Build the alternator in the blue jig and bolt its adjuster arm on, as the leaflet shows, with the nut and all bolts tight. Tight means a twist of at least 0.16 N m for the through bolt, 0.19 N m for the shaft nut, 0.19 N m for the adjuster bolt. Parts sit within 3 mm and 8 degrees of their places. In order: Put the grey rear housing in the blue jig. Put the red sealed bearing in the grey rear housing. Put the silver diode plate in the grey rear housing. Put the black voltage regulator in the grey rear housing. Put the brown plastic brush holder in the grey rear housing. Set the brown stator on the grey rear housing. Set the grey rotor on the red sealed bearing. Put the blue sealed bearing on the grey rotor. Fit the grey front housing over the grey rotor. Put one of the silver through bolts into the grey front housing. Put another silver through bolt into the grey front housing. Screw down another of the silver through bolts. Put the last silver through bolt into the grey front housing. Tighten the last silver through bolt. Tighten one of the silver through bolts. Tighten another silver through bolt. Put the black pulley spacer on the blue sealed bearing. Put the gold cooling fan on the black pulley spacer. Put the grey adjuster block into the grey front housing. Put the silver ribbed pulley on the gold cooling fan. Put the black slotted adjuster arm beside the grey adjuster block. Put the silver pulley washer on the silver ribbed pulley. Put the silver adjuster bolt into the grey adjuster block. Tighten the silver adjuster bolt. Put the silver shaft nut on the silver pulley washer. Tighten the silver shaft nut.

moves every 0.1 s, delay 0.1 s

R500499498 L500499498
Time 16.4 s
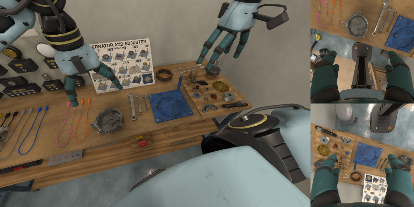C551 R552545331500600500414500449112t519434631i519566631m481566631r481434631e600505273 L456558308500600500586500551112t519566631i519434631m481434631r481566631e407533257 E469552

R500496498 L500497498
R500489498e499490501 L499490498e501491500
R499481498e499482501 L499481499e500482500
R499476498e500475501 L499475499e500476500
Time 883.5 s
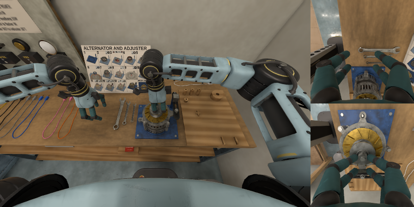C553 R507602318514599500502500600018t519484631i519518631m481517631r481483631e574550302 L437603313500600501501499600055t519535632i519464631m481465631r481535631e379542262 E500554

R501500498500502500500t500499500i500501500
R501500497500512500500t500499500m500496501r500504501
R501500495500525500500m500496501r500504501
R500500493500540500500
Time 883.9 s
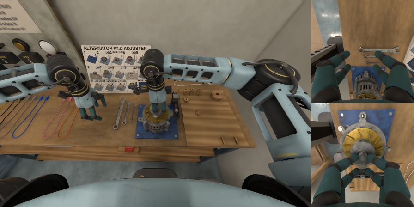C553 R507602317513599499505500600018t519484631i519518631m481513631r481486631e574550302 L437603313500600501501499600055t519535632i519464631m481465631r481535631e379542262 E500554

R499500492500551500500m500495500r500505500
R498500491500557500500m500494500r500506500
R496500492500560500500m500494500r500506500e501499500
R495500493500561500500t500504499i500495499m500496498r500504498e504501499
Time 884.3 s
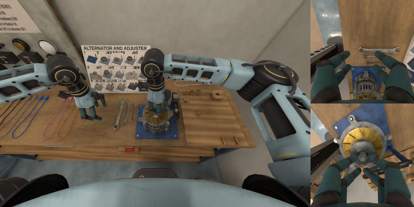C553 R506602315511599493553500585020t519483631i519520631m481508631r481491631e575551302 L437603313500600501501499600055t519535632i519464631m481465631r481535631e379542262 E500554

R494499494500561500500t500510496i500486495m500489493r500511493e504501499 Le500503501
R493499495500561500500t500516493i500478491m500480488r500520488e504503499
R492499496500561500500t500516493i500478490m500479488r500521488e504503499
R492499498500561500500e505500499
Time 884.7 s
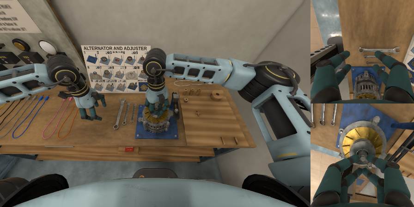C553 R504602313504599487595500531014t519486630i519516630m481505630r481494630e576551302 L437603313500600501501499600055t519535632i519464631m481465631r481535631e379543262 E500554

R493499500500560501500e507501498
R494499501500554501500
R496499502500545501500
R498499501500530500500
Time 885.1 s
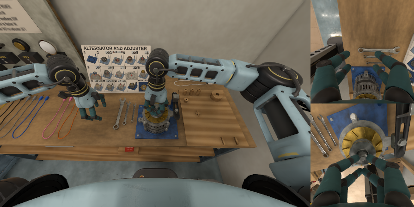C554 R501602313495599487594500465013t518487630i519516630m481505630r481495630e578552301 L437603313500600501501499600055t519535632i519464631m481465631r481535631e379543262 E500554

hold
hold
hold
hold
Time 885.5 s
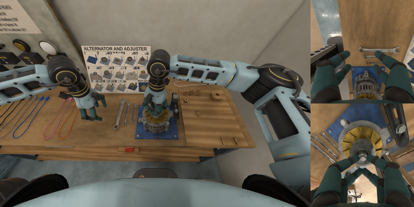C554 R500603314492599489581500442013t518487630i519516630m481505630r481495630e578552301 L437604313500600500501500600055t519535632i519464631m481465631r481535631e379543262 E500554

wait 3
R501498498
hold
hold
Rt500507497i500489496m500490495r500510495 L501493498t500495500i500505500m500505500r500495500
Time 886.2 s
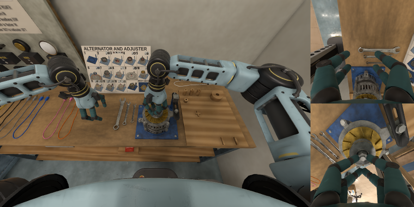C554 R500603314492599489581500442013t518487630i519516630m481505630r481495630e578552301 L437604313500600500501500600055t519535632i519464631m481465631r481535631e379543262 E500554

Rt500499500i500499500m500501500r500501500 L502486498
Rt500498500i500502500m500502500r500498500 L508476499500500496500t500495500i500505500m500505500r500495500
R501498498500500500500t500496500i500504500m500504500r500496500 L518471501500500490500t500494500i500505500m500505500r500495500
R502499498500495500500t500493500i500508500m500512500r500487500 L535476505500500480500t500494500i500505500m500505500r500495500
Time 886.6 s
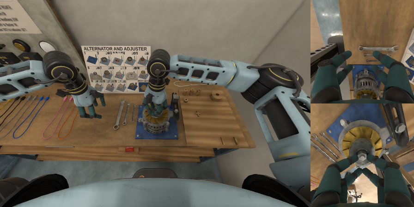C553 R500602314492599489581500442018t518484631i519518631m481508630r481492630e578552301 L439598313504600501501499600044t519530632i519469631m481470631r481530631e379542262 E500554

R503499498500487500500t501492500m500512500 L552485507499500470500t500494500i500505500m500505500r500495500
R504499498500477500500t501495500i500502500r500489500 L566494509499500462500t500494500i500506500m500505500r500495500
R505499498500467501500t501500500i500498500m500506500r500494500 L573498510499500457500t500494500i500506500m500505500r500495500
R506499497500461500500 L569499510500500458500t500494500i500506500m500505500r500495500
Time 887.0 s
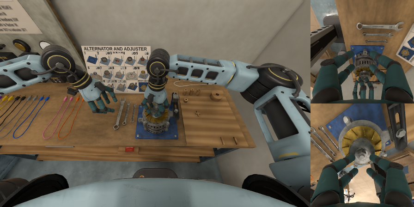C553 R500602313494599488590500456031t519477631i519524631m481519630r481481630e578552301 L455594315534594499502500600033t519523632i519475631m481474631r481525631e380543264 E500554

R507500497500459500500 L560501509500499463500t500494500i500506500m500505500r500495500
R507500498500458500500 L544506506501499473500t500494500i500506500m500505500r500495500
R507500499500458500500 L529513503501499483500t500494500i500506500m500505500r500495500
R507500500500457500500 L521517501501499490500t500494500i500506500m500505500r500495500
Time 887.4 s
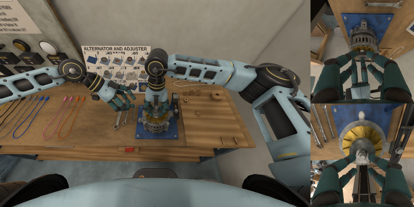C554 R502602313500599486600500502026t519479631i519521631m481521631r481479631e577552301 L475595318566575498502501600019t519516632i519481631m481480631r481519631e381547267 E500554

R507500500500459500500 L519519499t500494500i500506500m500505500r500495500
R505500501500465500500 L521521499t500494500i500506500m500505500r500495500
R504500501500473500500 L522521498t500494500i500506500m500505500r500495500e511503519
R503500500500484500500 L519518499500500500500t500494500i500506500m500505500r500495500
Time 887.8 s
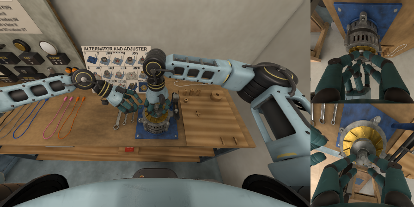C553 R504602313507599487588500548026t519479631i519521631m481521631r481479631e575552302 L482602318571570499501500600003t519508632i519489631m481486631r481513631e384550272 E500554

L514513499i500506500m500505500r500495500
L508507498i500506500m500505500r500495500
R501499499 L504503498t500499499m500505500r500495500
Li500504499m500505500r500495500
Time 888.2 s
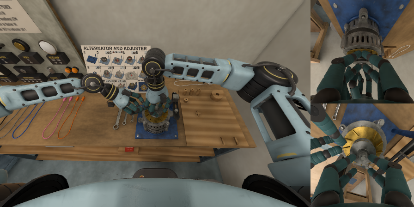C554 R505602313507599488585500553026t519479631i519521631m481521631r481479631e575551302 L485605318571571499502500600000t519505632i519492632m481491631r481508631e385550275 E500554

Lt500495497i500508496m500505498r500495498
Lt500487493i500520489m500516491r500484491
Lt500478486i500533477m500529479r500471479
Lt500469477i500543461m500540464r500460464
L501499499m500539465
R500500499 L502499499
L503499499t500471479
